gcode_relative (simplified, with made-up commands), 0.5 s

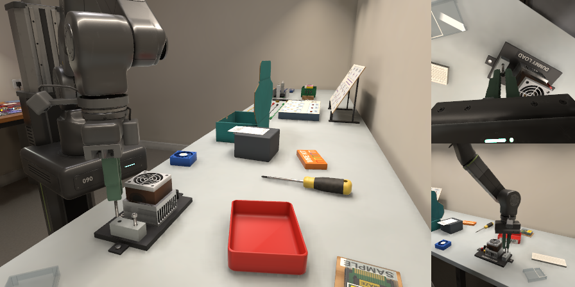R 469 -167 889, -1 0 -100, -78 63 1, 8. Camera 853 -383 1089, -60 75 -29, 78 62 -1

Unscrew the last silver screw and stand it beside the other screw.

G91 G1 X-0.1 Y0.7 Z-4.6 A0.0 B-0.2 C-1.1 S0.0
